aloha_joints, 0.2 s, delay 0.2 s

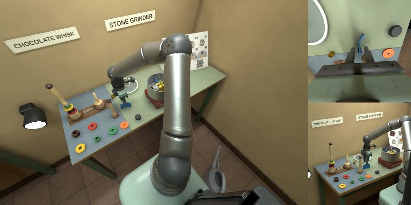R joints 41 46 55 107 -47 53 -53, 540 -10 75, 0 0 -100, -100 2 0, 29. Torso joints 494. Camera -4 108 700, 52 -35 -78, -55 -83 0
[0.720, 0.804, 0.958, 1.862, -0.821, 0.932, -0.919, 0.26, 0.494]

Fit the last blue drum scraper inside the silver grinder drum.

[0.709, 0.814, 0.941, 1.862, -0.831, 0.919, -0.903, 0.26, 0.494]
